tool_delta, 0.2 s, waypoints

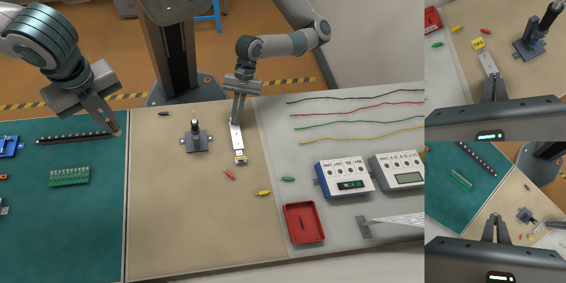R -242 502 282, 0 100 0, 79 0 61, 8. L 96 744 436, -11 82 -56, -98 0 20, 6. Base. Camera 777, 1 90 43, 100 -1 0

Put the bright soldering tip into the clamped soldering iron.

R500500500500500500492 L502501499500500500494 B500500500
